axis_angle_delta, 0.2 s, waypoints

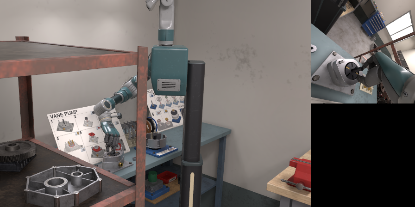R 306 32 95, 14 24 -96, -70 71 8, 11, tips 16 27 125, 15 63 127, 6 44 68, -10 42 58, -22 41 54. Base. Camera 49 1605 706, 3 -97 -23, -100 -3 3

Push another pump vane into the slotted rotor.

position: 0.6 0.7 1.7; rotation: 0.01 -0.06 -1.00 7.0; gripper: 0.8; thumb: 0.0 0.3 0.0; index: 0.0 0.0 -0.1; middle: 0.0 -0.1 0.4; ring: 0.0 -0.1 0.6; little: 0.1 -0.2 0.5
base: 0.0 0.0 0.0
